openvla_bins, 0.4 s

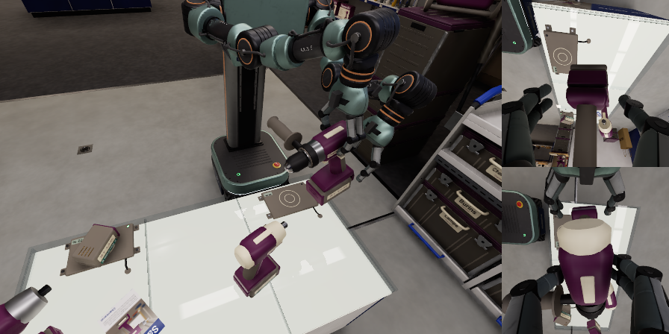R 202 -67 580, -2 70 71, 46 64 -62, 47, tips 0 -30 145, 12 34 147, -12 35 146. L 279 -13 690, -46 72 52, 39 69 -61, 99, tips 0 59 145, 12 -57 147, -12 -57 146. Camera 746, 3 -71 -71

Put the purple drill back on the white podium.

108 150 129 131 98 93 65 128 128 128 128 128 128 128 128 128 145 124 134 128 128 128 201 128 128 128 128 128 128 128 128 128
